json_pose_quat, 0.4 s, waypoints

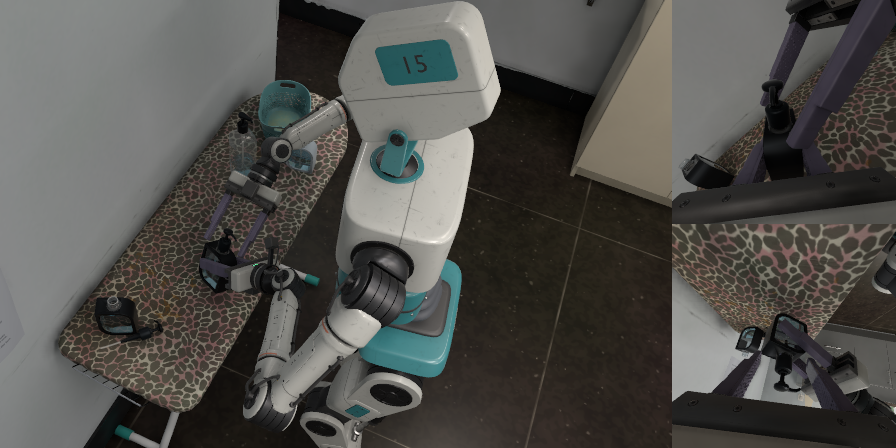R 424 -18 845, 21 84 -50, -98 21 -7, 82. L 448 1 787, 82 -34 -46, -53 -75 -39, 45. Base. Camera 48 920 2207, 8 -62 -78, -96 -25 10
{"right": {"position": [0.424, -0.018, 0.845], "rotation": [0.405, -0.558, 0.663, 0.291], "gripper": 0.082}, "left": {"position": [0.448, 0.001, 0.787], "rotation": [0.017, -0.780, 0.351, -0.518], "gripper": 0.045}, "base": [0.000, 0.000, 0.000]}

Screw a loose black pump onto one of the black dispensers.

{"right": {"position": [0.424, -0.016, 0.846], "rotation": [0.387, -0.693, 0.581, 0.179]}, "left": {"position": [0.448, 0.001, 0.788], "gripper": 0.035}}
